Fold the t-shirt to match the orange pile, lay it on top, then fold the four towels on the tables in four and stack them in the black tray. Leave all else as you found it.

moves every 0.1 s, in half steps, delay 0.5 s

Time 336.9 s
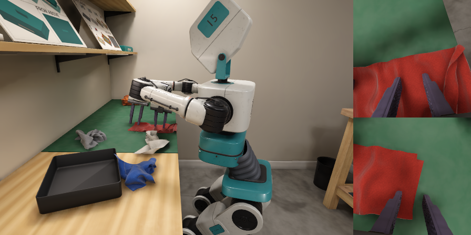C517 R434605545483594470401485509042e520548570 L475606539488594532598515492042e464533446

R497504514 L503502511
R497504517 L503502511
R499504518 L503500511
R498504515 L502500508
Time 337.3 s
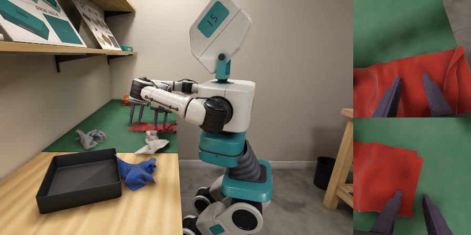C517 R434606547484594470401485509042e520548570 L475606540488594532598515492042e465533447

R500504509
R500504504502500501500
hold
hold
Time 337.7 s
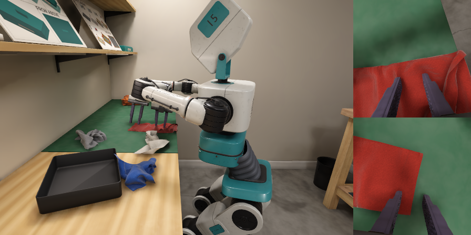C517 R434606549484594470401485509042e519548569 L476606542488594532599515492042e466533449

hold
hold
R501496503 L500492500
R501486503 L498482499
